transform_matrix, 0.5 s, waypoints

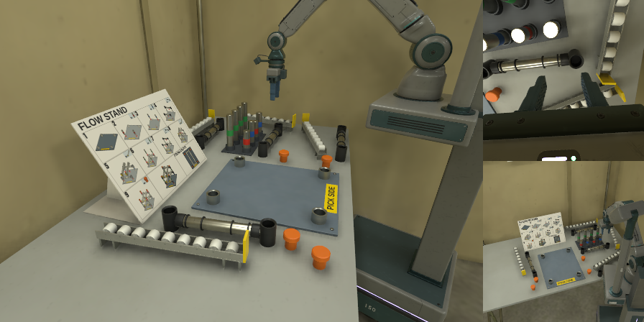R 576 180 941, 0 0 -100, 28 -96 0, 50. Base. Camera -101 1253 1227, 57 -70 -43, -78 -63 0
matrix: 0.960 0.279 0.000 0.576 0.279 -0.960 -0.002 0.180 -0.001 0.002 -1.000 0.941; gripper: 0.050
base: 0.000 0.000 0.000

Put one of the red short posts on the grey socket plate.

matrix: 0.930 0.368 0.001 0.611 0.368 -0.930 -0.001 0.275 0.001 0.001 -1.000 0.869
